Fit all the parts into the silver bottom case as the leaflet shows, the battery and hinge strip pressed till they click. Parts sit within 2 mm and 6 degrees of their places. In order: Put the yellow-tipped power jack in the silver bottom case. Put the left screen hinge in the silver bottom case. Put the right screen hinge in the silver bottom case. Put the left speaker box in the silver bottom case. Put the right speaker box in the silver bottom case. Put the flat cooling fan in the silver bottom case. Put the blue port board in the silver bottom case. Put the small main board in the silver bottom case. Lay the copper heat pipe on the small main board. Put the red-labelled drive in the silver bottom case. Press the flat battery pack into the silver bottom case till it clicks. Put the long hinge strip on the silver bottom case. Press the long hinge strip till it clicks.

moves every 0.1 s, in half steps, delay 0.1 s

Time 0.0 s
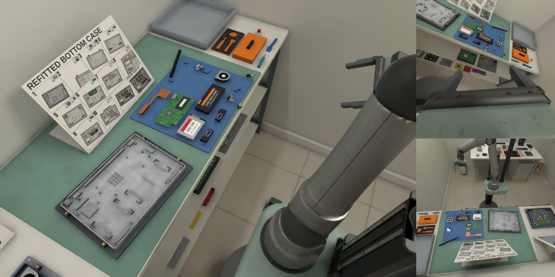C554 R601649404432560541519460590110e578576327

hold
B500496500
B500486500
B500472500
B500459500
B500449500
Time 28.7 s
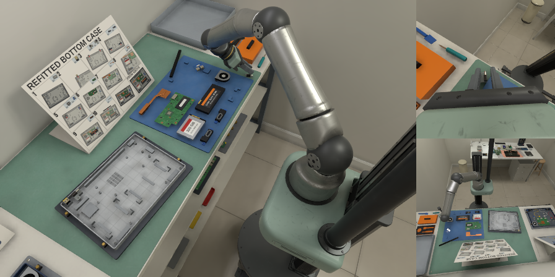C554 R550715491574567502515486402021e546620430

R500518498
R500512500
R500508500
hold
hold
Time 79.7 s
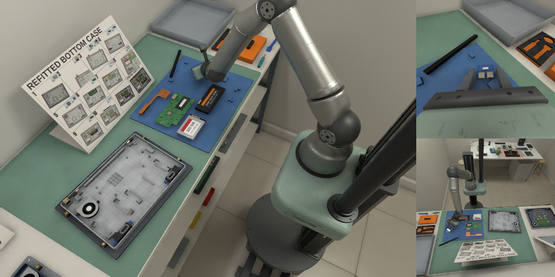C554 R493717502471555578588483545034e548606433

R500500500500500500460
R500500500500500500490
R500500500500500500490
R500500500500500500490
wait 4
R501484494500506500500
R500468486500514500500
R501462470498530500500
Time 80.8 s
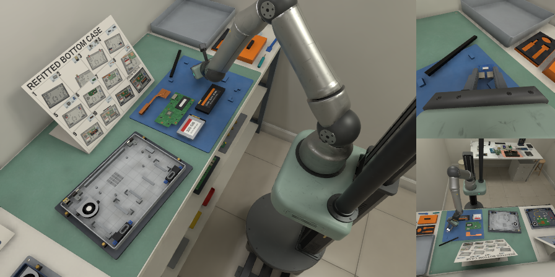C554 R493714501474555579590483541033e547603430

R499466455494544499500
R499472445492552499500
R500478439492556501500e474502472
R498484439489558502500
R497488441488558502500
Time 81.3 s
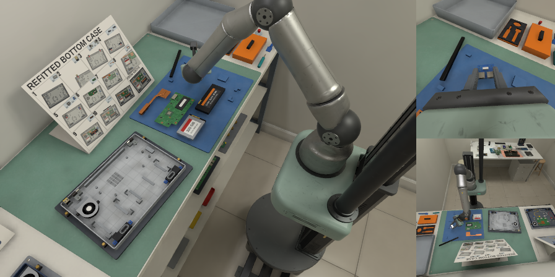C554 R493706485516562577599486490033e541602419

R495490441488556502500
R495490441489556504500
R493490442489558506500
R493492444489558506500
R493492446491556507500
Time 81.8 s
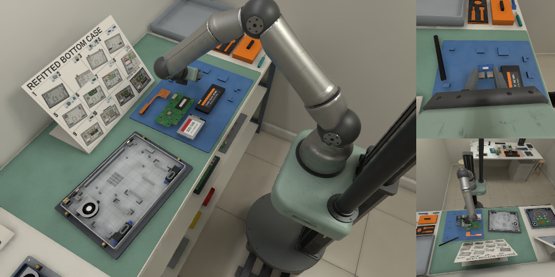C554 R491703470546570555583488446033e534608419

R491492446494556509500
R489494445494556509500
R489494445495556507500
R488496447497556508500
R486496449499556506500
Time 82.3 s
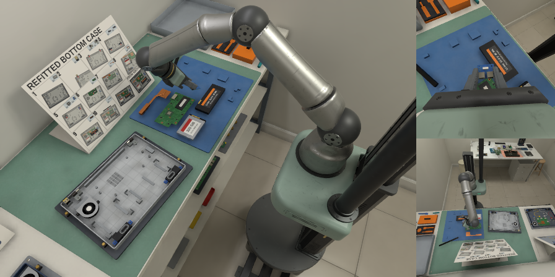C554 R488701453561577519540490409033e529614419

R486496449501558504500
R484496449501558504500e494518511
R484496449501556504500
R482498450502556502500
R480498450500556498500
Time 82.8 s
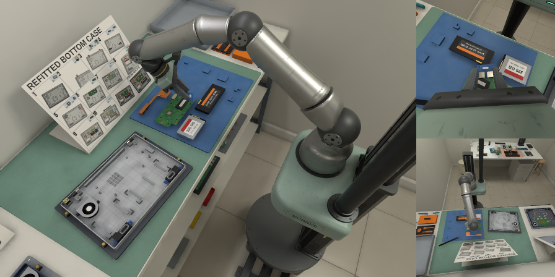C554 R483700439560579486487493401033e527618421

R480498450501556496500
R480500450501556496500
R479500452499556496500
R477500454497558493500
R477500454495556493500
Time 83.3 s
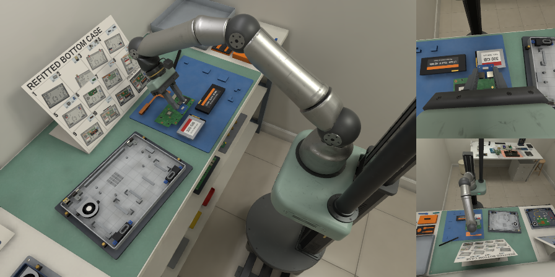C554 R477700427550576458441494419033e526620422

R475502453495556493500
R473502455493556493500
R473502455491556492500
R473502455491556494500
R473504455491556494500
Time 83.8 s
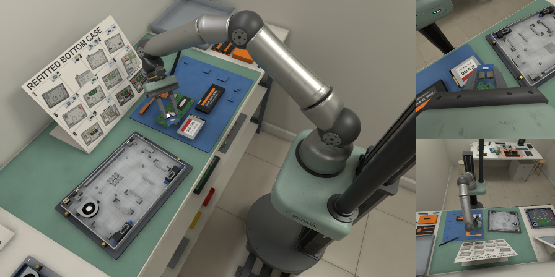C554 R470701414525569432408496462032e529617424

R471504457488556496500
R468506458488554498500
R468508458488554498500
R467510456490556498500
R466512458490556500500
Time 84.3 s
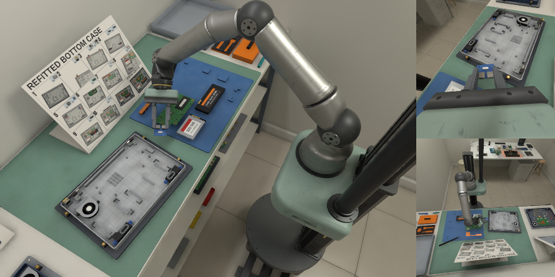C554 R461703402488561421401498514032e535611424

R464516458491556503500
R464522462492554501500
R473528467496544501500
R481532479498530502500
R492526489500516500500
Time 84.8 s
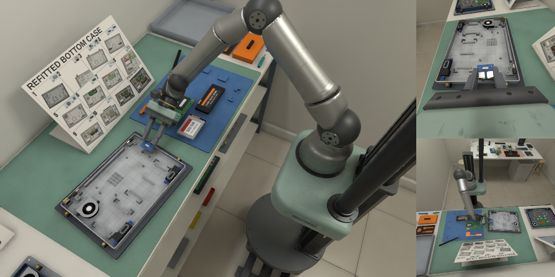C554 R452709392454555431417500555032e538608425

R499518496
R500510500
hold
R500502500
hold
hold
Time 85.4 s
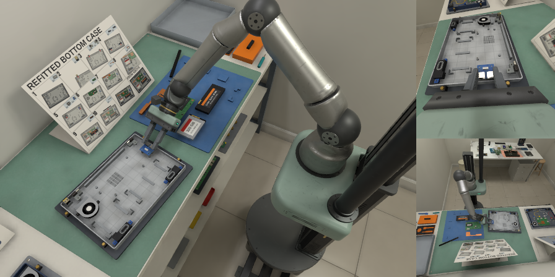C554 R452712392452556432418500557032e537609425

hold
R500504500500500502500
R500508500
R500510500
R500512498
R500510500
